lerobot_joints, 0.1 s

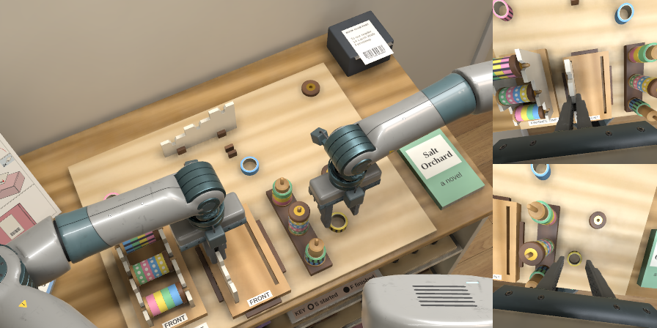R joints 85 39 -95 131 -98 86 -88, 447 -152 63, 0 -1 -100, -1 -100 1, 54. L joints 91 34 -96 124 90 -85 90, 468 113 92, -5 0 -100, 0 -100 0, 8. Torso joints 667. Base. Camera -10 209 1279, 47 -17 -87, -42 -90 -5
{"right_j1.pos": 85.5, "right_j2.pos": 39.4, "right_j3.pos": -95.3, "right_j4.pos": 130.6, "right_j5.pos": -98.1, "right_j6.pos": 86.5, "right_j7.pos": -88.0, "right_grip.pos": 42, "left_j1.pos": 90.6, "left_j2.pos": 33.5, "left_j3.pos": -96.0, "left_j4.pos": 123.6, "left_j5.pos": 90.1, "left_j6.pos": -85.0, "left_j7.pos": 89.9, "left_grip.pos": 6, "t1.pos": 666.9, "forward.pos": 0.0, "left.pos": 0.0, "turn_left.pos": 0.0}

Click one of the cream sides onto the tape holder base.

{"right_j1.pos": 85.5, "right_j2.pos": 39.4, "right_j3.pos": -95.3, "right_j4.pos": 130.6, "right_j5.pos": -98.1, "right_j6.pos": 86.5, "right_j7.pos": -88.0, "right_grip.pos": 42, "left_j1.pos": 89.6, "left_j2.pos": 33.4, "left_j3.pos": -96.6, "left_j4.pos": 123.1, "left_j5.pos": 88.8, "left_j6.pos": -84.4, "left_j7.pos": 89.7, "left_grip.pos": 0, "t1.pos": 666.9, "forward.pos": 0.0, "left.pos": -0.1, "turn_left.pos": 0.0}
